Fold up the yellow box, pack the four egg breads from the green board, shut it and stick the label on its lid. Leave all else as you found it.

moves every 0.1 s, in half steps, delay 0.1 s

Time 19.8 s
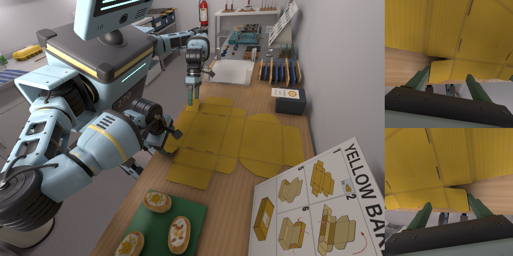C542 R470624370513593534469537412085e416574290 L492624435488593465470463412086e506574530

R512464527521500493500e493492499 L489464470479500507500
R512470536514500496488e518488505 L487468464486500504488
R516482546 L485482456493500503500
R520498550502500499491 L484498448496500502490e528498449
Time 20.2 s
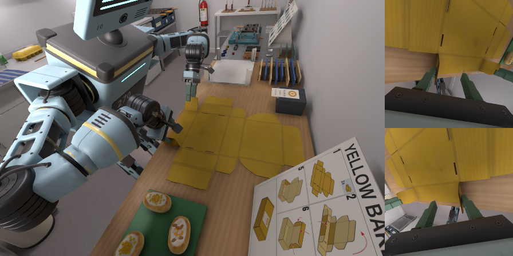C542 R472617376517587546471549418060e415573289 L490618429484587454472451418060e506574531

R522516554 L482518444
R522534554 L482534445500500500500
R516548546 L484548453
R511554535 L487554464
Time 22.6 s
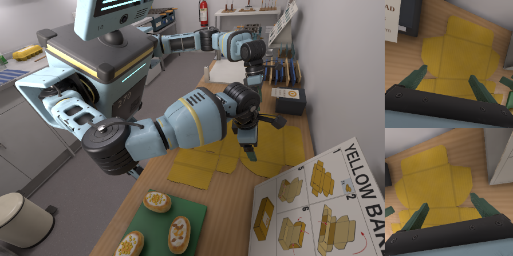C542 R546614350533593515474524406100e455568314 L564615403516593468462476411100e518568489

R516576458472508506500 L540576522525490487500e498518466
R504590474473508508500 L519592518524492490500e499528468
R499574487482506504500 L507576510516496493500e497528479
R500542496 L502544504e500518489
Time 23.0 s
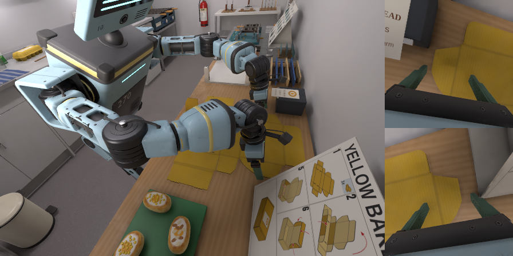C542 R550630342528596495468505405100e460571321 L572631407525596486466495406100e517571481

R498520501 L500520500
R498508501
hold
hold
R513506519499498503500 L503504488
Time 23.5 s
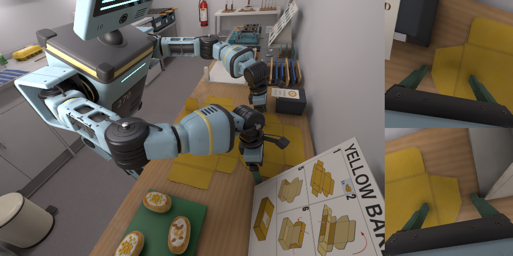C542 R550633342530595494467504406100e460573321 L572634407527596487466497406100e517573480

R526506534 L505504476498500501500
R523506532 L503504477
R513504519 L498504481498500501500
R506502508496502502500 L498500486502498499500
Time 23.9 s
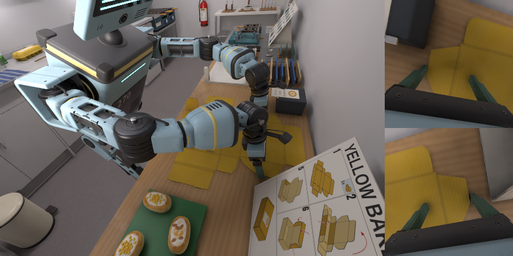C542 R553633347529596494468504405101e464574327 L572634404527596488467497406101e516574476

R506496508493502503500 L498494486504498498500
R506494508488502503500 L496492486507498497500
R505494511488504503500 L496492486511498495500
R505492511486506504500 L496492486512496497500
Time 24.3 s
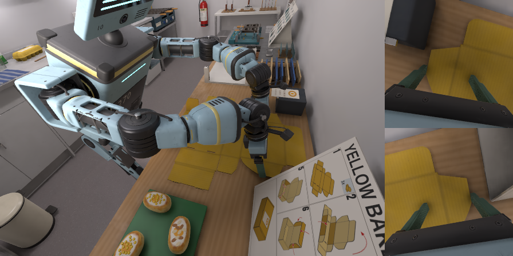C542 R554633347527596489467499406101e466573330 L573634404528596492469502405101e516573472

R506492513486506504500 L496490486512496497500
R506492513487506506500 L495490485513496494500
R506490515485504506500 L495490485513496494500
R506490515485504505500 L495490483514496496500
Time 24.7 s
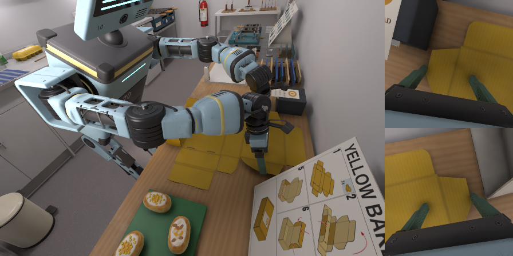C542 R554631347522595476464485408101e469571336 L573632403533594506473515405101e514571465

R506492513490504502500 L494492485510496498500
R497506499514496496500 L498504501486504504500
R490518487536488488500e463506416 L500516515464512512500
R488520488547486484500 L499518518453516516500
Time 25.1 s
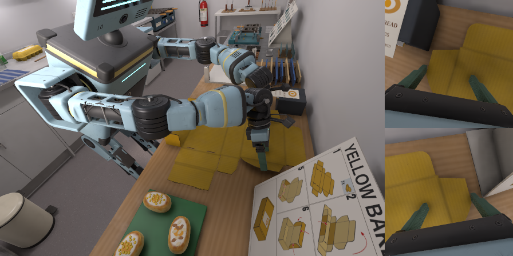C542 R554630347520594472463481409101e470571339 L573630403534594510474519405101e513571462

R490510493549486483500 L497508512451516517500e518520601
R495496504542488486500 L494494501458512514500
R499480512532490488495 L492478491467510510495
R499470513530490489500 L492468491470510511500
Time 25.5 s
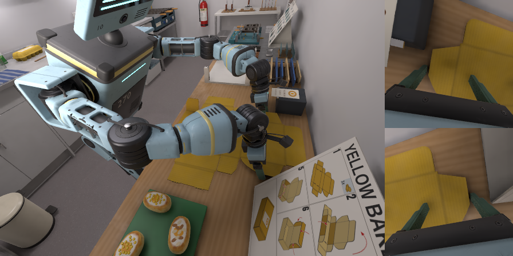C542 R553632346532594506472516405100e460575322 L572632405522594475464484408100e517575483

R501460517532488488489 L493460488468510512487
R504458520530488489500 L491458484470510511500
R507466530528488490486 L486464473472512510486
R509476531522492495500 L490474472479510507500
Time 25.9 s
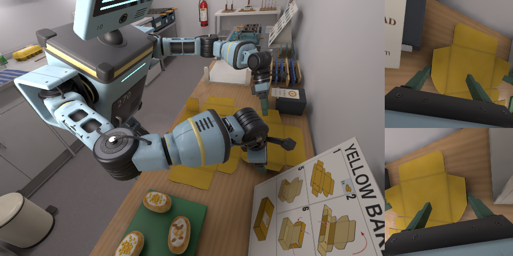C542 R552623347539588528481537409086e456577316 L571624404514588454460462416085e517576491

R513478534514496496487 L490478467486506504488
R515486539 L488486462
R515500539502498499490 L486498458498500501490
R517514543e520500526 L487514455
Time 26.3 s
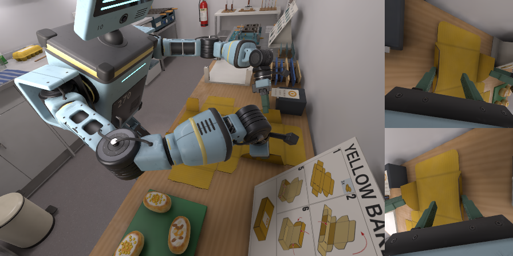C542 R555619354540583538485547413060e457578317 L569619397508583445458453423060e517578489

R518528545e521506528 L487530455
R514540537e515514524 L488540462
R512546527 L490546472
R506538515 L495536483
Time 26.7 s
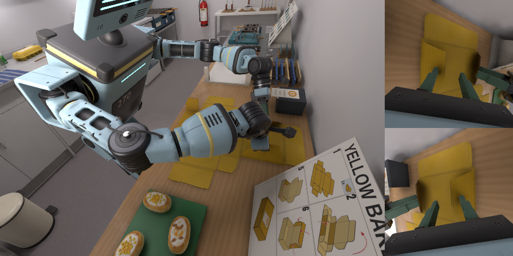C542 R558622362540583539486548413050e461579323 L566623389508583445458452423050e517580481

R502520505 L499518492
R501478502 L499476498e504482498
R500442500500500500540 L498438501501500502540e505460502
R488416497499502503540 L491418510503500503540
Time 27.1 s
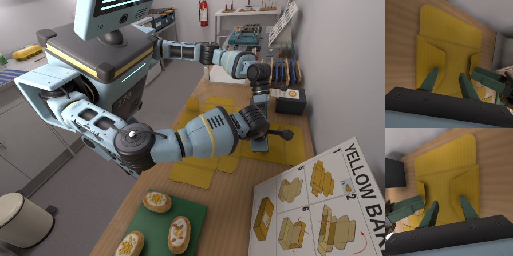C542 R559628365540583539486547413050e462580325 L565628386508583445458453422050e516580479

R468418492497502508540 L478420525508500503540
R430450485490502517540 L455450557518498507530
R396486476484504529540e460466450 L433486586528496514500
R380504470482506534540e452470447 L424506599533494516500
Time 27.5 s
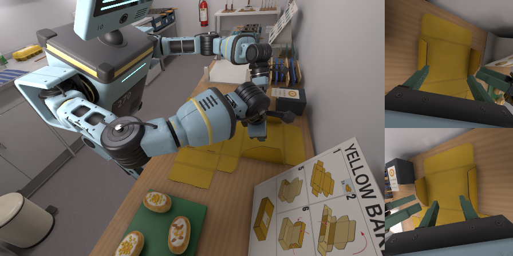C542 R551611364535587535482543412050e459571319 L560611392506587451460457419099e517571485

R379510468482506534540e456476454 L426512600534494513500e498474560
R401534458478504529529 L449534592536496508500e495484548
R431560452475504522500 L476560580536498502500e497498523
R462590458471502519500 L496592556534498498500e500518500
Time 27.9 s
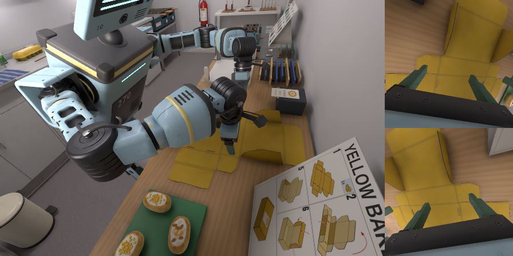C542 R526614356516597520471524407100e450566309 L546614413500597474467476409100e517566499

R484600470473502514500 L506602533528498494500e503526481
R494582485484500507500 L505582515517498495500
R498542495494500501500 L502542504
R497518499 L498518501502500499500
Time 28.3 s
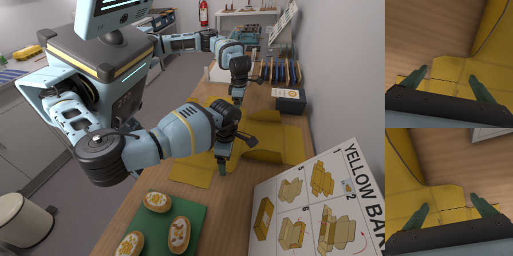C542 R521633349506600503468504405100e450571310 L546633421503600494468495405100e517571497

hold
hold
hold
R504508514 L496506491
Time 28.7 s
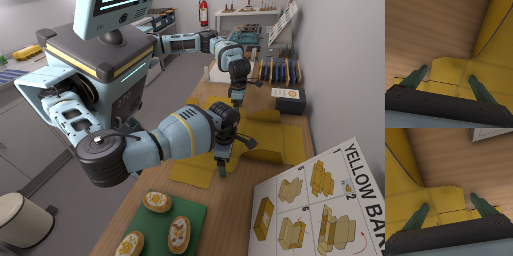C542 R521634349507600502468504405100e451572310 L546635421505600496467497405100e517572497

R509506525 L492504482
R509506526 L493504479
R507504516 L495502485
R504500509495500502500 L497498488502500499500
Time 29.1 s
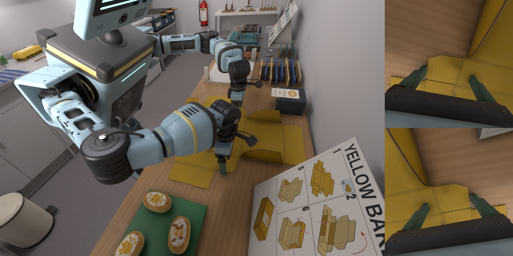C542 R522634352506600502467504406100e452572312 L545635420504600496468498405101e517572495

R503494507488500503500 L498492490507500497500
R504490509485500505500 L497488488514500496500
R504488509481502506500 L497486488517500495500
R505488511479502507500 L494486487521498493500
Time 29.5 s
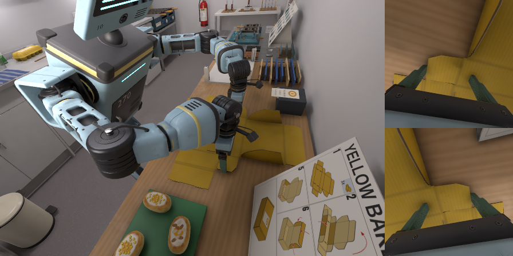C542 R522633353503600493467495406101e455570315 L545634419507600504468506405101e517570490

R506486513477502508500 L494486485521498493500
R506486515477500508500 L495486483521500493500
R506490513483500505500e525482537 L495490485516500493500
R500504500511500495500 L500502500488502503500
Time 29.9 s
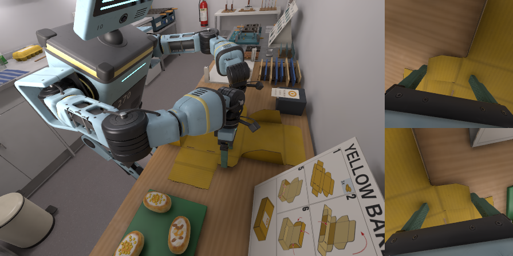C542 R523630354497597475467475409101e462567323 L544630418512597522470524408101e517567480

R494518485542498486500 L505516515456502515500e507516591
R492522486557496481500 L505520515443502521500
R497512493555496480500 L502512510445504518500
R502496504543498483500 L497496499456502515500
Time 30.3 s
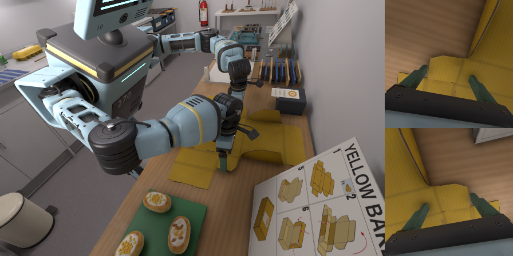C542 R522632352504600497467498405100e454570313 L545633420505600500468501405100e517570493

R503480512534498487495 L495480489468502512495
R504468514531498491500 L495466485470502511500
R504456518535498489489 L493454484465502511489
R506452524532498488500 L492452482467502510500
